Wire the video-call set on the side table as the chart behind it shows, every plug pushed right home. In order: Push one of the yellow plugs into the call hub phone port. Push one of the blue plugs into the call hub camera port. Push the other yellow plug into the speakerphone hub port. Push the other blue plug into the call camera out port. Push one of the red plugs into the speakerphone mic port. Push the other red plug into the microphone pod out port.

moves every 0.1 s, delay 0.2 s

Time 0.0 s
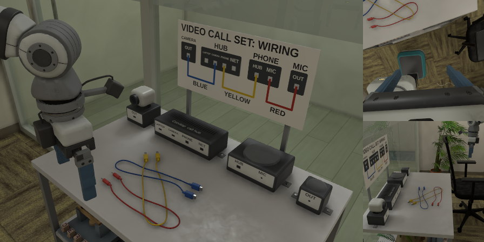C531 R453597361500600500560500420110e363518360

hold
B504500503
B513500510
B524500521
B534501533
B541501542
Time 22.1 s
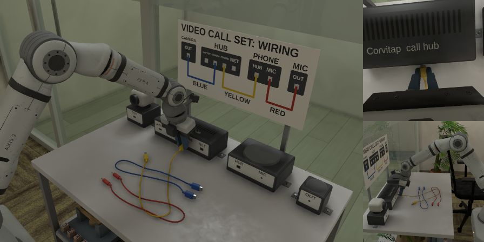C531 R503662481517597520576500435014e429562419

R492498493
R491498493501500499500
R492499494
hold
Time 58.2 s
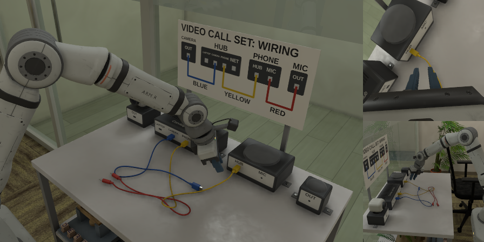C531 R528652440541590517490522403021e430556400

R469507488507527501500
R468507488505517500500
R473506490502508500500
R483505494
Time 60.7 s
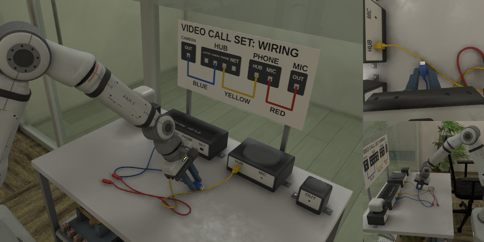C531 R512666436546589505444533424021e423554402

hold
hold
R500500500500500500497
R500500500500500500496
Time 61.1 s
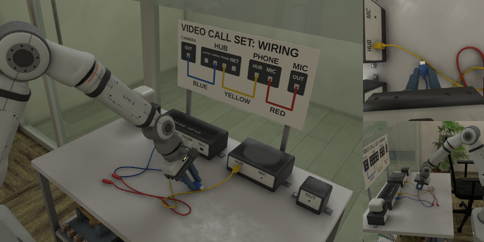C531 R512666436545589505444533424021e423554402

hold
R500500500500500500497
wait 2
R500500500499500500500
R501501501494500503500
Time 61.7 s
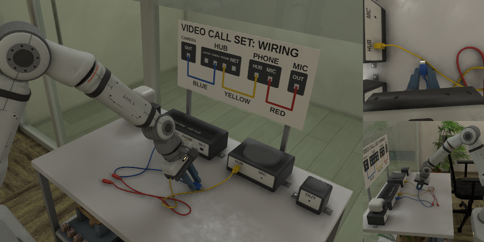C531 R512666436546589505444533424018e423554402

R501502502489500507500
R502503503486500509500
R502504502485500509500
R501505502486500507500
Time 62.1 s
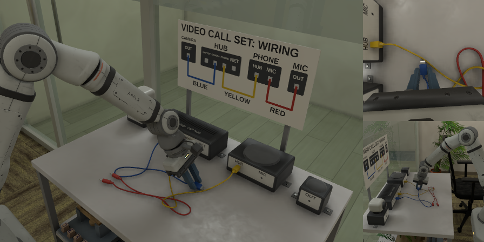C531 R512666437540592495442520421018e425555405

R501506502489501504500
R500505501493500501508
R500504501496500498500
hold
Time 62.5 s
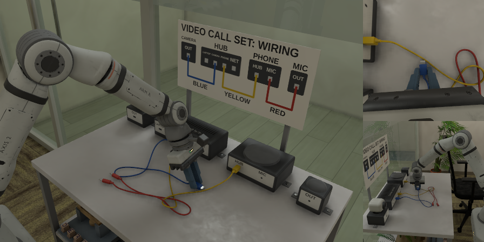C531 R513667437532592476441500420018e430560412

hold
hold
hold
hold
R500503500500500500490
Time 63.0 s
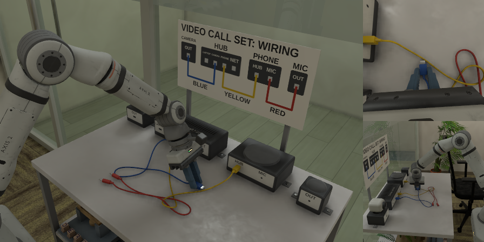C531 R513667437534591475441500420018e430560412

R500501501
R499494501
R497483502
R494470505
R490465509500498500500
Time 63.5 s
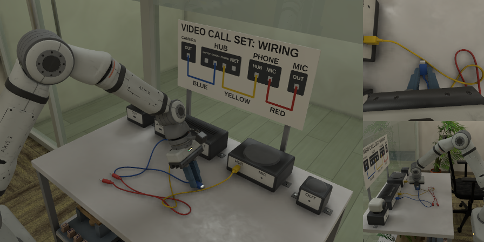C531 R513666438534591475441500420017e430560412

R482468518500487500500
R474475528500474500500
R466483536500466500500
R462489541500463500500
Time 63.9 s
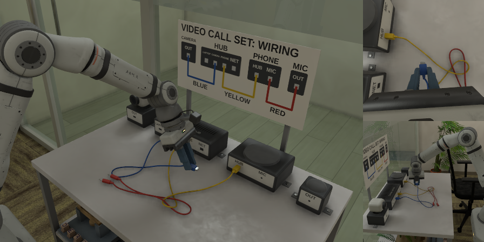C531 R505651445538590482457500410017e418553408

R460492543500463501500
R460493544501462501500
R460495544501462501500
R459497544501464500500
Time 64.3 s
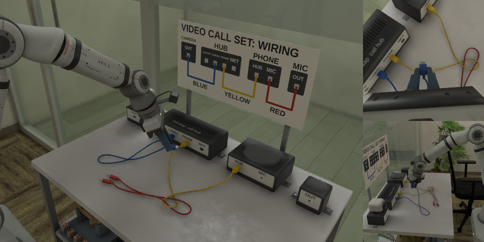C531 R488647463542591504511499401017e406548405

R459500544500471500500
R460503544500480500500
R460506544501485501500
R461508544501487501500
